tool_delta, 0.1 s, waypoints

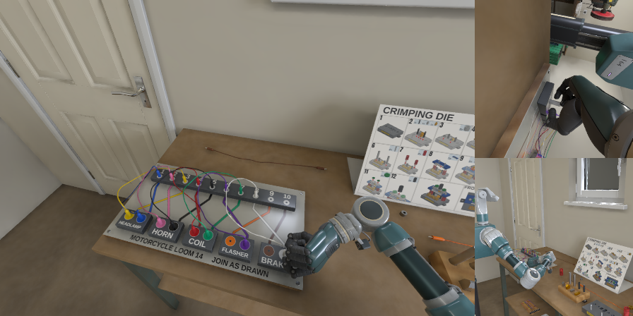R 114 533 214, -82 49 31, -36 0 -93, 11, tips 16 29 107, 17 67 108, 6 43 70, -10 41 62, -21 40 56. Base. Camera 1430, 0 69 72, 100 0 0

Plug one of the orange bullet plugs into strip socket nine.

R501500500500500500501t500500500i500499500m500500503r500500502l500500502 B499499500
